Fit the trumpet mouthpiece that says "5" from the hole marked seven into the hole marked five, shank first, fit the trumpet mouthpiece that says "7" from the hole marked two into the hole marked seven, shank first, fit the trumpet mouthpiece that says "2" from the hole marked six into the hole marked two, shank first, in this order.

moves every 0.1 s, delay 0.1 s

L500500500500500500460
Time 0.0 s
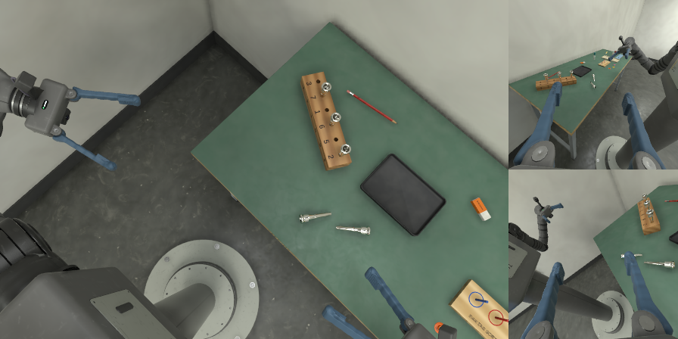C577 R551689233437533570576543548124e549711131 L441668308593525474472505404124e338703275

L509503504500498501460
L524508511500496503460
L541513519500494505500
L553516524499492507460
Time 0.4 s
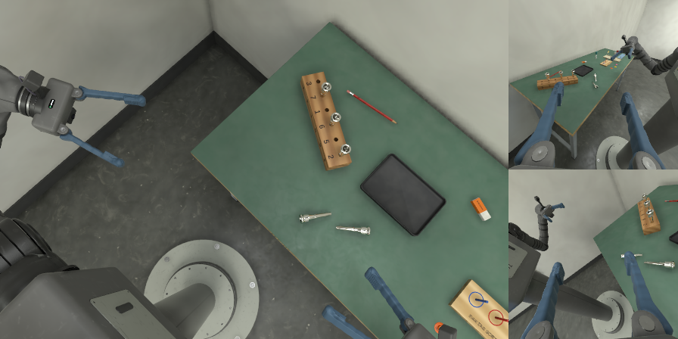C577 R551689233437533570576543548124e549711131 L448670311593528477475504403092e339702279

L559518527499491507460
L561519528500491507460
L561519529500491506460
L561519529500491506467e523475551
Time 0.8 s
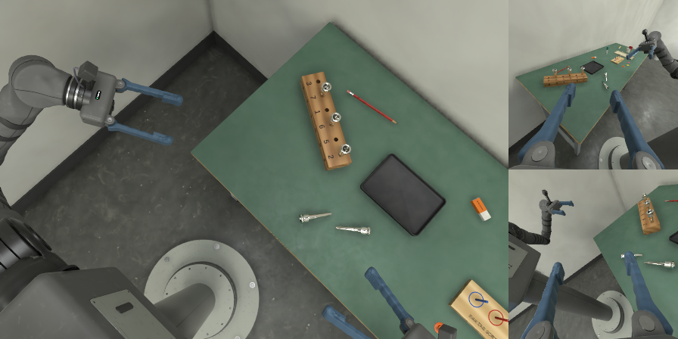C577 R550689233437533570576543548124e549711131 L468676320592535485484501401047e343694296

L561519529500490506500e531478551
L562519529500490506500e541486548
L562519529500490506500e551496543
L562519530500491506500e560506537
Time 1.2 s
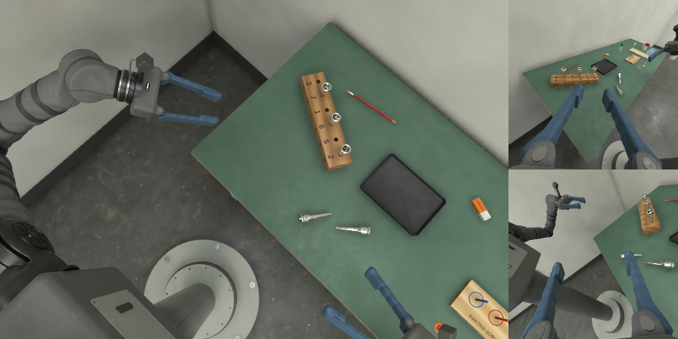C577 R550689233437533570576543549124e549711131 L488682329590542494494500400040e356689312

L562519529500491506500e566512531
L562518529500491507500e569513526
L562518528500491507500
L562519528500491507500
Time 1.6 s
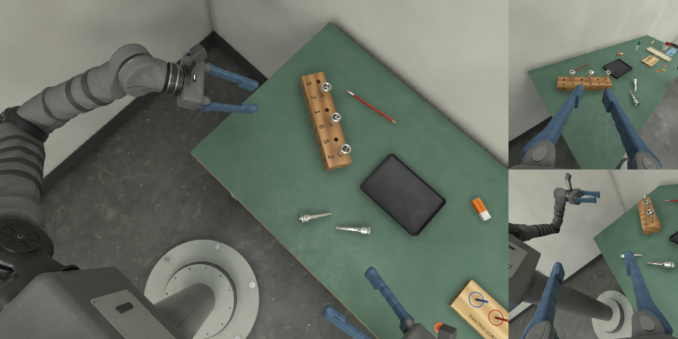C577 R551689233437533570576543548124e549711131 L509689339587549502503499400040e378693322

L562520528500491507500
L562521528500490507500
L562522528500490506500
L561524528500491506500
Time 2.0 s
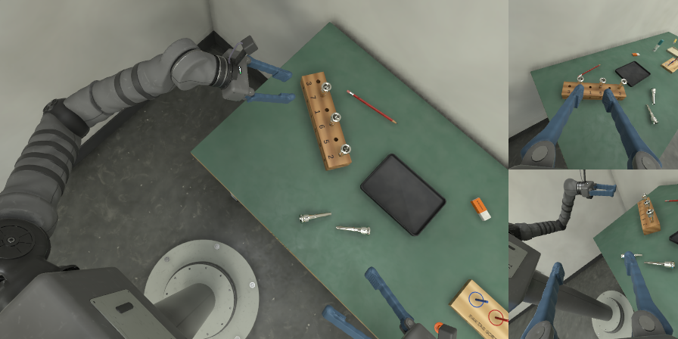C577 R551689233437533570576543548124e549711131 L530696349582556510513499401040e401693326

L559528527500491506500
L557531526500492506500
L551532522500493505500
L541530518
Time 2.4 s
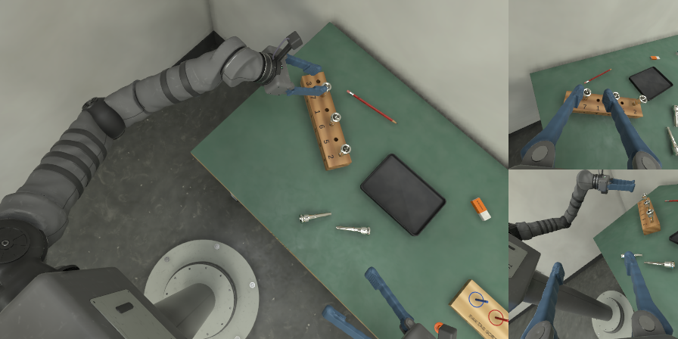C577 R551689233437533570576543548124e549711131 L549706357577561516521499402040e422692325

L527523512
L514513506
hold
hold
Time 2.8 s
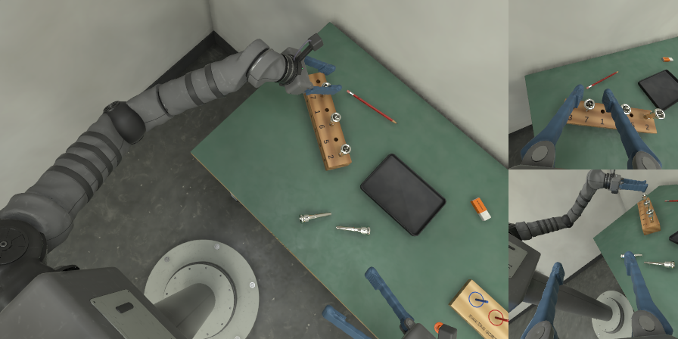C577 R551689233437533570576543548124e549711131 L556711360576562518523500403040e429692323

hold
L503511502
L505521504e505511491
L504529504
L503528502
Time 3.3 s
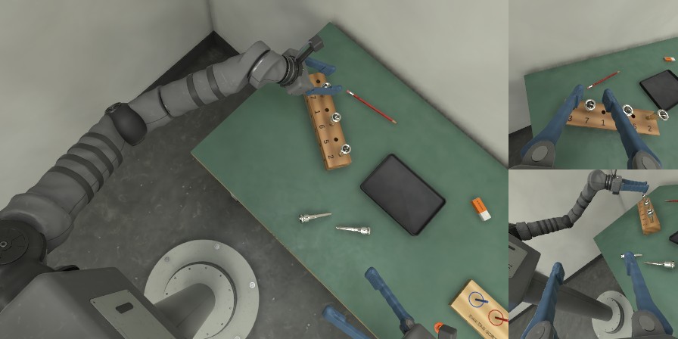C577 R551689233437533570576543548124e549711131 L557715361576562518523500403040e431695321

L500523500
L500517500
hold
L500504500
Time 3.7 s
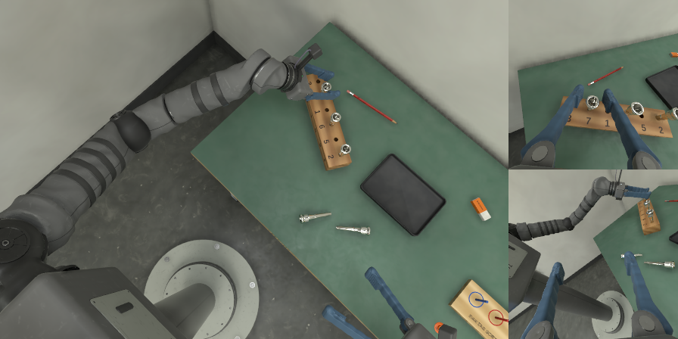C577 R551689233437533570576543548124e549711131 L557723361576562518523500403040e431697319

hold
L500500500500499500460
hold
L500500500
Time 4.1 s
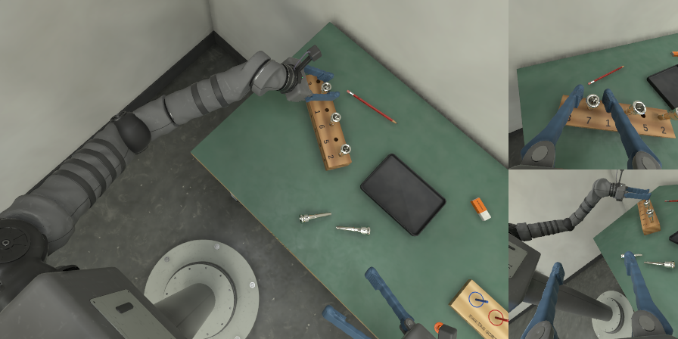C577 R551689233437533570576543548124e549711131 L557723361576562519524500403039e431698319

hold
hold
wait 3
L500491500
L500479500
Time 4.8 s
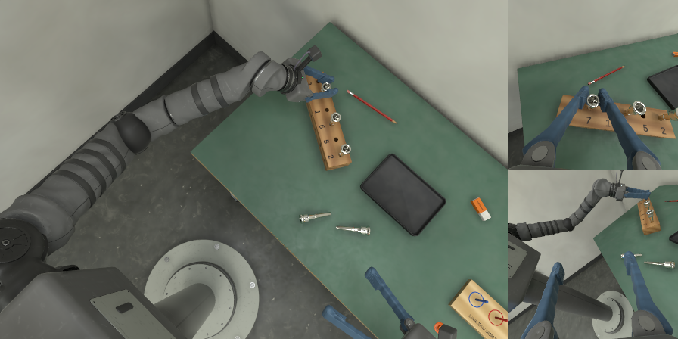C577 R551689233437533570576543548124e549711131 L557723361576562519524500403018e431698319

L500463500
L500452500
L501444497500501500500
L502441493
